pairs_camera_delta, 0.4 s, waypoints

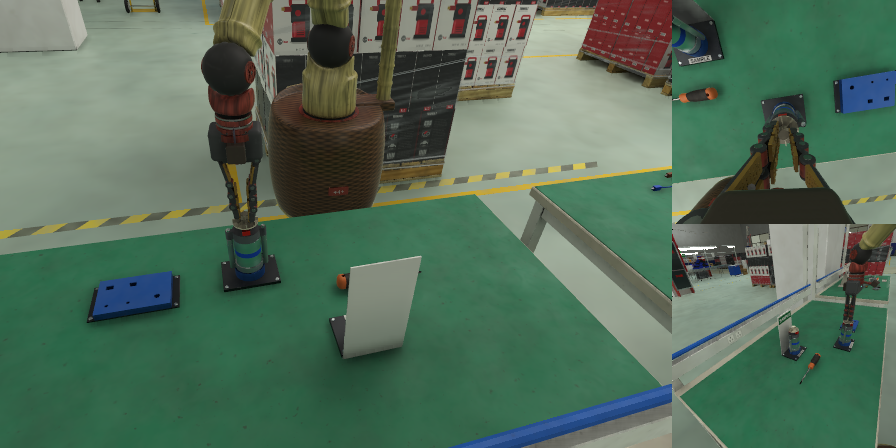R -186 -31 855, -4 80 60, -99 6 -15, 15. Base. Camera 677, 4 -80 -60

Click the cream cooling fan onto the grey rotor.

position x=+0 y=+13 z=+11 rotation rx=-0.1 ry=+0.0 rz=+0.0 grip=-7
